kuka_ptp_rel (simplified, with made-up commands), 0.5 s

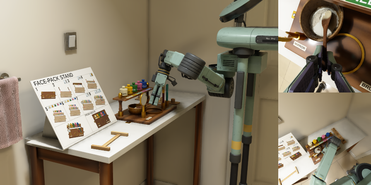R joints -87 111 68 141 80 99 103, 538 134 877, 17 37 -91, 38 -88 -28, 6. Torso joints 545. Base. Camera -208 1742 1324, 45 -87 -22, -89 -46 0

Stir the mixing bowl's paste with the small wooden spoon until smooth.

PTP_REL {A1 2.18, A2 0.33, A3 1.99, A4 -4.78, A5 -4.68, A6 1.87, A7 1.34}
GRIP(0.2)
